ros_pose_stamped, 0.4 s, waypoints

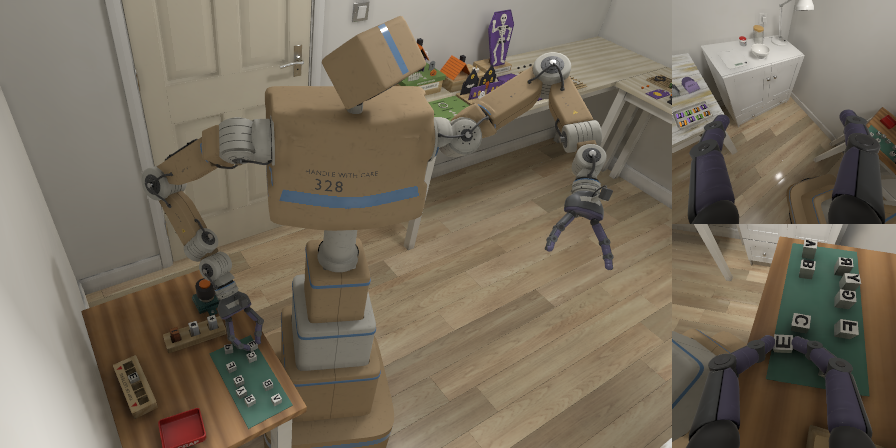R 241 -272 24, 60 37 -71, 52 -85 0, 17, tips 0 -18 146, 0 16 146. L 377 468 455, 81 -32 -50, -23 -95 23, 126, tips 0 75 146, 0 -74 147. Base. Camera 1097 -245 1229, -73 15 -66, 14 99 7
right_pose: {position: {x: 0.2408, y: -0.2717, z: 0.0237}, orientation: {x: -0.889, y: -0.252, z: -0.369, w: 0.105}}
right_gripper: {position: 0.0174}
right_thumb: {thumb_x: 0.0000, thumb_y: -0.0182, thumb_z: 0.1459}
right_index: {index_x: 0.0000, index_y: 0.0157, index_z: 0.1464}
left_pose: {position: {x: 0.3775, y: 0.4677, z: 0.4549}, orientation: {x: 0.864, y: -0.049, z: 0.476, w: 0.158}}
left_gripper: {position: 0.1261}
left_thumb: {thumb_x: 0.0000, thumb_y: 0.0746, thumb_z: 0.1460}
left_index: {index_x: 0.0000, index_y: -0.0741, index_z: 0.1465}
base: {forward: 0.0000, left: 0.0000, turn_left: 0.000}

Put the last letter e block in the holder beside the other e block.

right_pose: {position: {x: 0.2416, y: -0.2732, z: 0.0379}, orientation: {x: -0.889, y: -0.252, z: -0.369, w: 0.105}}
right_gripper: {position: 0.0017}
right_thumb: {thumb_x: 0.0000, thumb_y: -0.0041, thumb_z: 0.1398}
right_index: {index_x: 0.0000, index_y: -0.0048, index_z: 0.1374}
left_pose: {position: {x: 0.3777, y: 0.4675, z: 0.4549}, orientation: {x: 0.864, y: -0.049, z: 0.476, w: 0.157}}
